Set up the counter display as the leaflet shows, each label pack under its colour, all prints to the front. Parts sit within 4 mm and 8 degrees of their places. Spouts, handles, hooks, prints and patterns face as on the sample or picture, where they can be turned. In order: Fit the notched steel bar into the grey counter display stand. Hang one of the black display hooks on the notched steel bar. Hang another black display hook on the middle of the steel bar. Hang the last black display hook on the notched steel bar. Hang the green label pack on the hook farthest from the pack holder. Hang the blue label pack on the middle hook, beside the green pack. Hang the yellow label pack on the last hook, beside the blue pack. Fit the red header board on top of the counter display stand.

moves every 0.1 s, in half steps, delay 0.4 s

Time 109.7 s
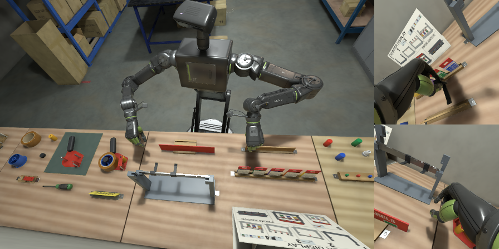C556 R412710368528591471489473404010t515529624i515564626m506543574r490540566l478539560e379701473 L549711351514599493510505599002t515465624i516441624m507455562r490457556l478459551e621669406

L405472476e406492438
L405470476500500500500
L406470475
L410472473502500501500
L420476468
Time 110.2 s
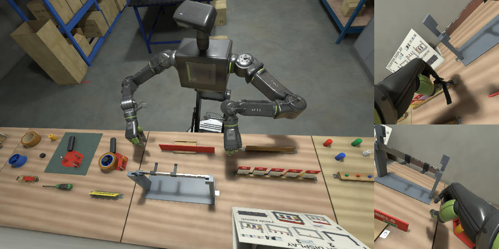C556 R412710368528591471489473404010t515529624i515564626m506543574r490540566l478539560e379701473 L522703344514599494510505599002t515465624i516441624m507455562r490457556l478459551e597673382

L432478463499500502500
L444482457
L452484454
L461488451e454482495
L465488449
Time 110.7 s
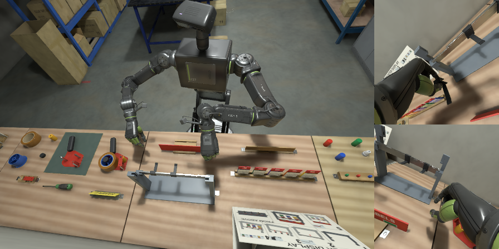C556 R411710368528591471489473404010t515529624i515564626m506543574r490540566l478539560e379701473 L497696336514599495510503599002t515465624i516441624m507455562r490457556l478459551e570669370

L472490455
L480492467
L490494478
L493494486
L498496493
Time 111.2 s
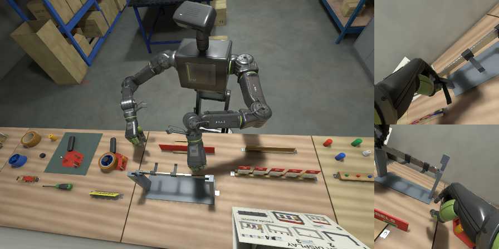C556 R411710368528591471489473404010t515529624i515564626m506543574r490540566l478539560e379701473 L485693323514599495510503599002t515465624i516441624m507455562r490457556l478459551e555665368

L501498498499500502500
hold
hold
hold
hold
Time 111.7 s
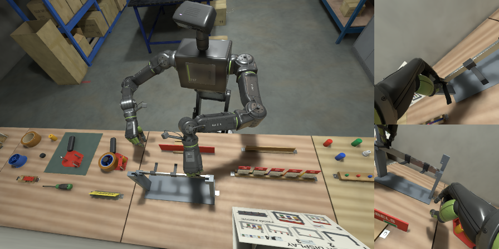C556 R411710368528591471489473404010t515529624i515564626m506543574r490540566l478539560e379701473 L482692318514599495510504599002t515465624i516441624m507455562r490457556l478459551e550663369

L506498502
L507498504
hold
hold
hold
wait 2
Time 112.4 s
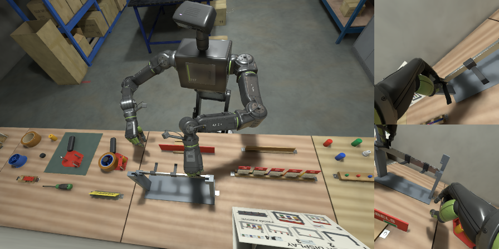C556 R411710368528591471489473404010t515529624i515564626m506543574r490540566l478539560e379701473 L482692318514599494510504599002t515465624i516441624m507455562r490457556l478459551e551664369

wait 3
L502500494
L502502489
L502502489502500501500
L504502493
L503508497
L502514501
L503516503
L503516503
